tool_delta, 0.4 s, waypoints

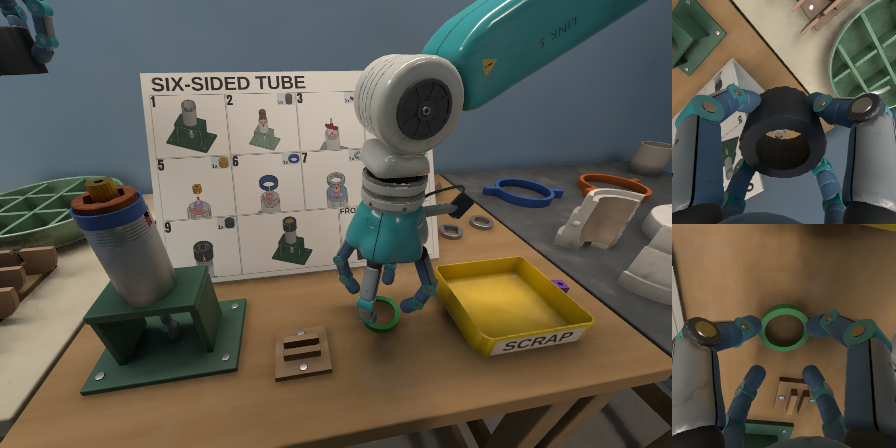R 53 250 238, -1 100 -1, -44 -1 -90, 51, tips 0 -32 123, 32 0 123, 0 32 123, -32 0 123. L -355 2 345, 0 100 -1, -97 0 -25, 51, tips 0 31 122, 32 0 122, 0 -33 122, -32 0 122. Base. Head -16 32. Camera 294, 0 53 85, 100 0 0

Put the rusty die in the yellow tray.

R434543379500500500503t500498500i502500500m500501500r499500500 L500500500500500500486t500466482i454499467m502547467r545499469 B500500500
